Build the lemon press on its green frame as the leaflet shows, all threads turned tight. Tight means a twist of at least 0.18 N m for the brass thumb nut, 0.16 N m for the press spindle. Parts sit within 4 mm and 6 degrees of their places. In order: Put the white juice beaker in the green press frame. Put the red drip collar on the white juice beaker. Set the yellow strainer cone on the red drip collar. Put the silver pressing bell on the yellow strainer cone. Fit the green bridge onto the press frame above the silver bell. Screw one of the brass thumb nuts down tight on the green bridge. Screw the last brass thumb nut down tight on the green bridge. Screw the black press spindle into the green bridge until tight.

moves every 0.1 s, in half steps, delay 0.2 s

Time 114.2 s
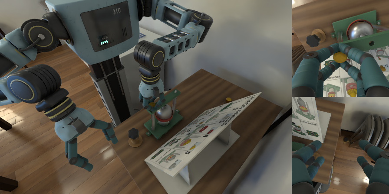C547 R459592286539586468438500422070t519457631i519542631m481543631r481458631e363558314 L497606335500600500592500539000t519502630i519493631m481495630r481504630e546557394

L500498504500632500500
L500498504500640500500t499477484i500536473m500534474r500466473
L500498504500642500500t499475482i500539469m500537470r500463469
L500498504500642500500t499472479i500541464m500539465r500460464
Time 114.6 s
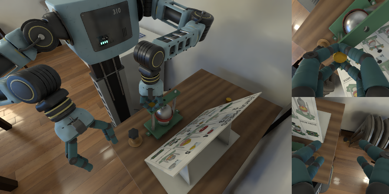C547 R459592286539586468438500422070t519457631i519542631m481543631r481458631e363558314 L497606335500600500598500483000t519502630i519493631m481495630r481505630e546556394

L500498504498642500500
L500498504498644500500
L500498504500644500500
L502498504500644500500
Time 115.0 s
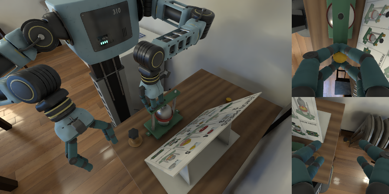C547 R459592286539586468438500422070t519457631i519542631m481543631r481458631e363558314 L497606335500600500556500417000t519502630i519493631m481495630r481504630e547553393

L502498504500644500500
L502498504500644500500
L502498504500644500500
L502498504500644500500
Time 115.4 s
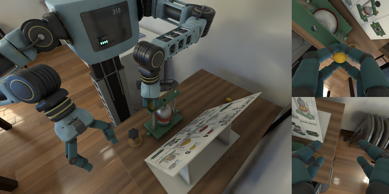C547 R459592286539586468438500422070t519457631i519542631m481543631r481458631e363558314 L497606335500600500478500402000t519502630i519493631m481495630r481504630e547552393

L502498504500642502500
L502498504500642502500
L502498504500644500500
L502498504498644500500
